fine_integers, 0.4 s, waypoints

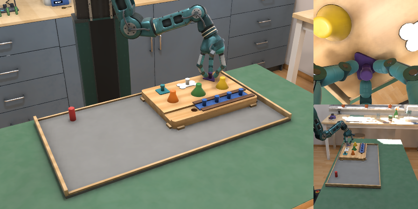R 305 354 67, 0 0 -100, -83 -55 0, 26, tips 0 -21 152, 19 11 152, -18 10 152. Base. Camera 1495 -284 699, -82 28 -50, 33 94 -2
30467,35442,6671,-27665,14852,-8,2588,0,-2121,15181,1871,1080,15195,-1810,1045,15153,0,0,0

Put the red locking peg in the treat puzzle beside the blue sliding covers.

30461,35443,8165,-27663,14851,-10,2942,0,-2277,15158,2024,1180,15182,-2026,1139,15253,5,-2,2
